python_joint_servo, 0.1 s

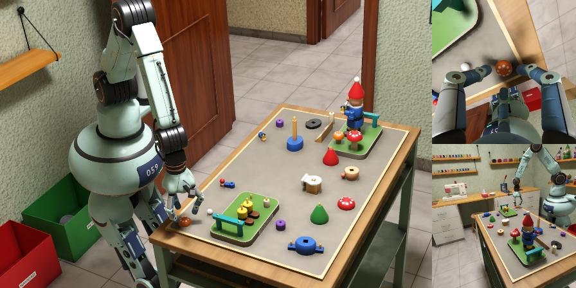R joints 30 29 122 7 25 114, 349 -205 56, 0 0 -100, -87 -50 -1, 51, tips 0 -33 147, 29 17 147, -29 16 147. Torso joints 306. Base. Camera 1229 -1314 1126, -47 71 -52, 86 51 -9
arm.servo_j([0.518, 0.498, 2.128, 0.130, 0.431, 1.986])
arm.gripper.move(0.051)
arm.move_thumb(0.000, -0.033, 0.147)
arm.move_index(0.029, 0.017, 0.147)
arm.move_middle(-0.029, 0.016, 0.147)
torso.move(0.306)
base.move(0.000, 0.000, 0.000)

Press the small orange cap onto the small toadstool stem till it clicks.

arm.servo_j([0.512, 0.507, 2.125, 0.118, 0.426, 2.002])
arm.move_thumb(0.000, -0.034, 0.147)
arm.move_index(0.029, 0.016, 0.147)
arm.move_middle(-0.029, 0.017, 0.147)
